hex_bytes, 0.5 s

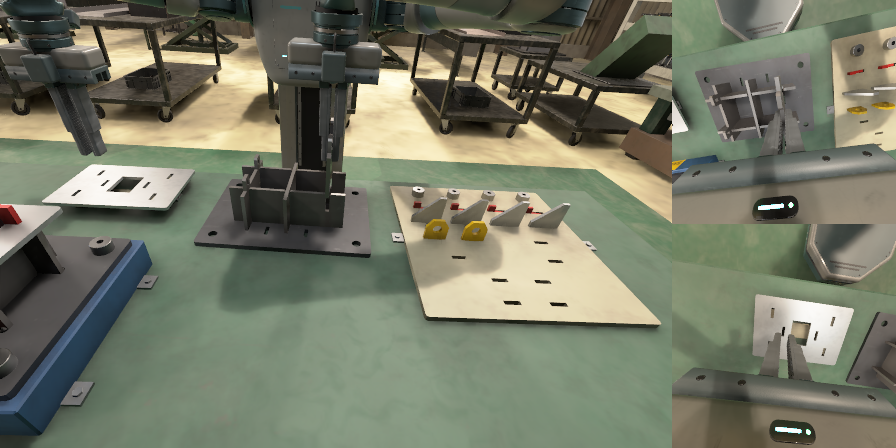R -435 266 561, 0 100 0, 100 0 0, 13. L 4 230 515, 0 100 0, 100 0 -4, 6. Camera 358, 4 60 80, 100 -6 0

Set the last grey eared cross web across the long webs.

7FF800800800800800E6E805807949800800800FFF
